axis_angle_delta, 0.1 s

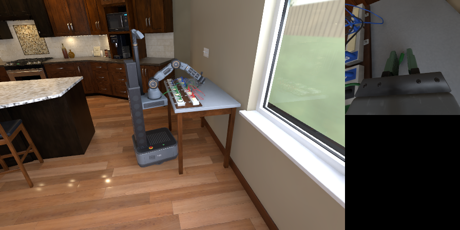R 630 20 888, 31 85 -42, 93 -36 -2, 22. Base. Camera -355 -1822 1499, 29 85 -45, 94 -34 -4

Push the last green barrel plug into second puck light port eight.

position: -0.4 1.4 -2.1; rotation: -0.41 0.05 -0.91 5.7
base: 0.0 0.0 0.0
